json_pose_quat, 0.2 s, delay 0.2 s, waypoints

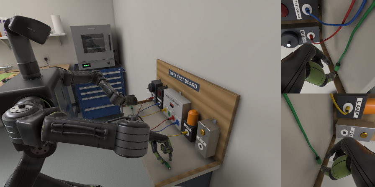R 493 -257 35, 5 -77 -64, 100 5 2, 11, tips 15 28 124, 15 65 125, 6 44 74, -10 40 66, -22 39 60. L 484 278 34, 10 76 -64, -99 12 -1, 11, tips 15 -29 124, 15 -65 125, 6 -44 74, -10 -40 66, -21 -39 60. Base. Camera 250 -684 585, 28 86 -42, 94 -33 -4
{"right": {"position": [0.493, -0.257, 0.035], "rotation": [0.312, 0.627, 0.653, -0.287], "gripper": 0.011, "thumb": [0.015, 0.028, 0.124], "index": [0.015, 0.065, 0.125], "middle": [0.006, 0.044, 0.074], "ring": [-0.010, 0.040, 0.066], "little": [-0.022, 0.039, 0.060]}, "left": {"position": [0.484, 0.278, 0.034], "rotation": [0.320, -0.601, 0.677, 0.278], "gripper": 0.011, "thumb": [0.015, -0.029, 0.124], "index": [0.015, -0.065, 0.125], "middle": [0.006, -0.044, 0.074], "ring": [-0.010, -0.040, 0.066], "little": [-0.021, -0.039, 0.060]}, "base": [0.000, 0.000, 0.000]}

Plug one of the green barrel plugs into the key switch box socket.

{"right": {"position": [0.495, -0.257, 0.011], "rotation": [0.317, 0.615, 0.664, -0.282], "thumb": [0.015, 0.029, 0.124], "index": [0.015, 0.065, 0.126], "little": [-0.021, 0.039, 0.060]}, "left": {"position": [0.484, 0.277, 0.011], "rotation": [0.321, -0.600, 0.678, 0.278], "gripper": 0.010, "index": [0.016, -0.066, 0.125], "ring": [-0.010, -0.041, 0.065]}}
